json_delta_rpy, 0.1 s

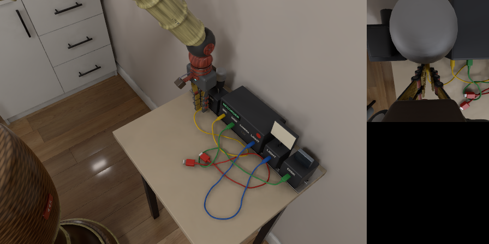R 634 371 53, 6 4 -100, 55 -83 0, 10. Camera 541 -319 828, 2 63 -78, 100 -5 -1

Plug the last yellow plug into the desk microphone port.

{"arm": {"position": {"x": 1.8, "y": 1.6, "z": 1.2}, "rotation": {"roll": 0.3, "pitch": -0.3, "yaw": 0.0}, "grip": 0.00}}
